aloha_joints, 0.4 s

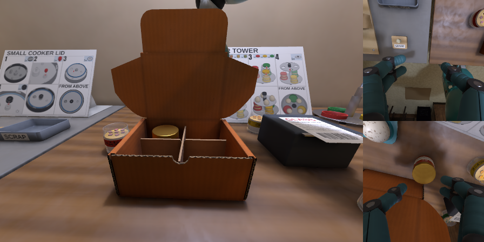R joints 110 31 -89 55 113 -95 117, 543 -69 109, -20 -6 -98, 32 -95 -1, 59, tips 0 -39 146, 12 38 146, -12 37 147. L joints 99 101 -69 119 -69 95 -49, 366 358 203, 1 0 -100, -1 -100 0, 62, tips 0 40 145, 12 -39 146, -12 -39 147. Torso joints 468. Base. Head 2 21. Camera 200 3 176, 93 3 -36, 3 -100 0
[1.732, 1.768, -1.211, 2.069, -1.200, 1.652, -0.855, 0.49, 0.000, 0.040, 0.145, 0.012, -0.039, 0.146, -0.012, -0.039, 0.147, 1.915, 0.538, -1.555, 0.963, 1.968, -1.664, 2.038, 0.47, 0.000, -0.039, 0.146, 0.012, 0.038, 0.146, -0.012, 0.037, 0.147, 0.468, 0.000, 0.000, 0.000, 0.027, 0.366]

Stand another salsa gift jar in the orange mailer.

[1.732, 1.769, -1.211, 2.069, -1.200, 1.653, -0.855, 0.49, 0.000, 0.040, 0.145, 0.012, -0.039, 0.146, -0.012, -0.039, 0.147, 1.856, 0.520, -1.561, 0.963, 1.931, -1.610, 2.036, 0.49, 0.000, -0.040, 0.146, 0.012, 0.039, 0.146, -0.012, 0.039, 0.147, 0.468, 0.000, 0.000, 0.000, 0.028, 0.366]
